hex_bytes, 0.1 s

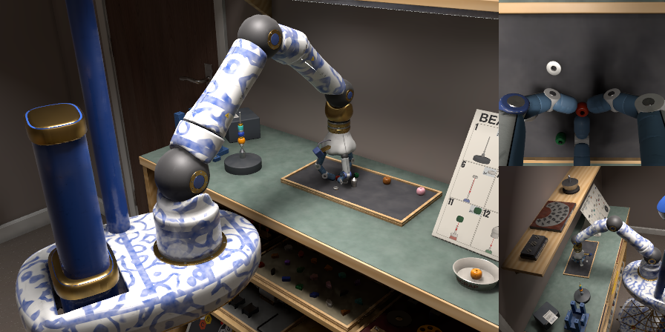R 209 686 1364, 0 100 0, -27 1 96, 14, tips 0 -15 132, 13 8 132, -13 8 132. Base. Camera 694, -2 42 91, 100 5 0

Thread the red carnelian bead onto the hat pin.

800800800800800800FFF8008008007F47F480080C7FC800800800800
